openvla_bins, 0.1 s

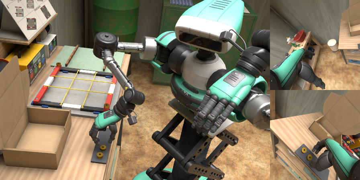R -121 195 1106, -9 83 55, -99 0 -17, 32, tips 15 23 125, 24 70 126, 6 70 125, -10 40 66, -22 39 60. L 196 69 715, -9 83 55, 80 -27 54, 96, tips 15 12 123, 21 -106 124, 4 -106 125, -13 -107 122, -28 -104 102. Base. Camera 1701, 9 -83 -55

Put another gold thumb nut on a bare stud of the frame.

128 129 128 128 128 129 84 128 128 128 128 128 128 128 128 128 128 128 128 128 128 128 128 128 128 128 128 128 255 128 128 128 128 128 128 128 128 128 128 128 128 128 128 128 128 128 128
